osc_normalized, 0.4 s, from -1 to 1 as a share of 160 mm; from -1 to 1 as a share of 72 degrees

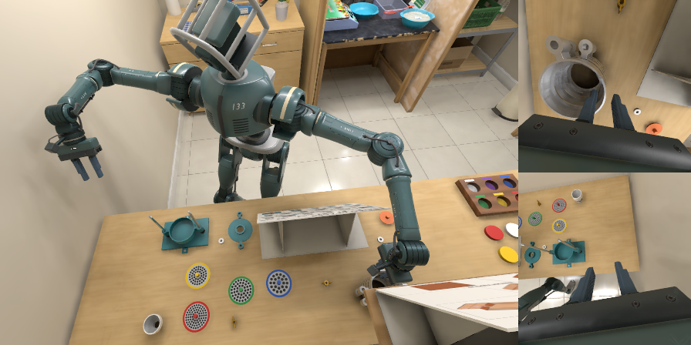R 491 -327 322, 40 29 -87, 60 -80 1, 36. L 350 663 112, -1 -1 -100, -87 -50 1, 26. Base. Camera 666 411 983, -49 -27 -83, -41 91 -6

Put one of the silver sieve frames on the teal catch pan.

[0.000, 0.000, 0.000, 0.000, 0.000, 0.000, 0.34, -0.001, 0.002, -0.039, 0.000, 0.000, 0.000, 0.52, 0.000, 0.000, 0.000]
